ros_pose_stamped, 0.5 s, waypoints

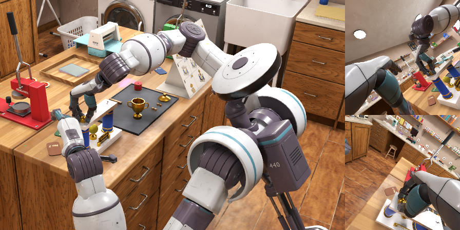R 666 241 176, 0 1 -100, 99 14 0, 13, tips 22 41 153, 34 74 155, 8 75 154. L 565 430 222, 69 -31 -66, -60 28 -75, 119, tips 21 14 152, 30 -130 154, 6 -130 154. Base. Camera -403 1302 1081, 47 -73 -51, -81 -58 8
right_pose: {position: {x: 0.6658, y: 0.2409, z: 0.1760}, orientation: {x: -0.656, y: -0.755, z: -0.004, w: 0.006}}
right_gripper: {position: 0.0130}
right_thumb: {thumb_x: 0.0217, thumb_y: 0.0411, thumb_z: 0.1525}
right_index: {index_x: 0.0336, index_y: 0.0745, index_z: 0.1546}
right_middle: {middle_x: 0.0078, middle_y: 0.0745, middle_z: 0.1539}
left_pose: {position: {x: 0.5653, y: 0.4302, z: 0.2224}, orientation: {x: -0.492, y: 0.766, z: -0.347, w: 0.226}}
left_gripper: {position: 0.1190}
left_thumb: {thumb_x: 0.0213, thumb_y: 0.0135, thumb_z: 0.1519}
left_index: {index_x: 0.0299, index_y: -0.1296, index_z: 0.1536}
left_middle: {middle_x: 0.0058, middle_y: -0.1301, middle_z: 0.1545}
base: {forward: 0.0000, left: 0.0000, turn_left: 0.000}

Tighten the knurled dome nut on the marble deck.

right_pose: {position: {x: 0.6665, y: 0.2431, z: 0.1781}, orientation: {x: -0.939, y: -0.345, z: -0.004, w: 0.001}}
right_gripper: {position: 0.0004}
right_thumb: {thumb_x: 0.0237, thumb_y: 0.0641, thumb_z: 0.1446}
right_index: {index_x: 0.0316, index_y: 0.0614, index_z: 0.1506}
right_middle: {middle_x: 0.0077, middle_y: 0.0646, middle_z: 0.1499}
left_pose: {position: {x: 0.5650, y: 0.4305, z: 0.2225}, orientation: {x: -0.492, y: 0.766, z: -0.347, w: 0.226}}
